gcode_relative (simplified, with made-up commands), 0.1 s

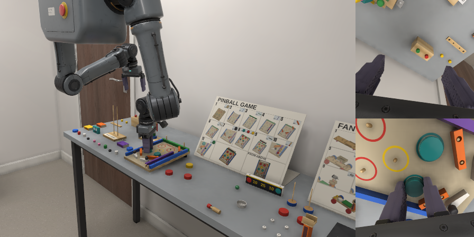R 276 -7 37, 7 0 -100, -86 -50 -7, 30. L 434 302 252, 22 7 -97, -43 90 -3, 94. Base. Camera -486 -938 536, 68 67 -28, 71 -71 3

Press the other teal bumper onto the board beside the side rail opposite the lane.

T1 G91 G1 X0.0 Y0.0 Z0.0 A0.0 B0.0 C0.0 S44.7
